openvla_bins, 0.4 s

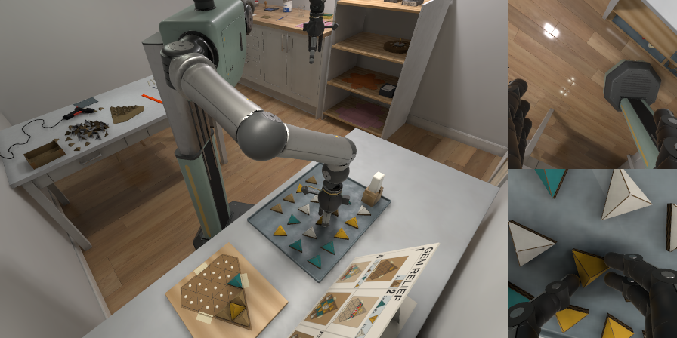R 255 174 925, 7 73 68, 34 -66 67, 26, tips 0 -23 145, 23 21 147, 0 20 147, -23 101 131. L 280 -541 1233, 7 73 68, -26 67 -70, 126, tips 0 76 145, 23 -74 147, 0 -74 147, -23 -74 147. Base. Camera 1653, -7 -73 -68

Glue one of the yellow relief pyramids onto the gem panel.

128 129 129 128 128 128 36 128 132 128 128 124 128 128 124 128 128 128 128 128 128 128 128 128 128 255 128 128 128 128 128 128 128 128 128 128 128 128 128 128 128
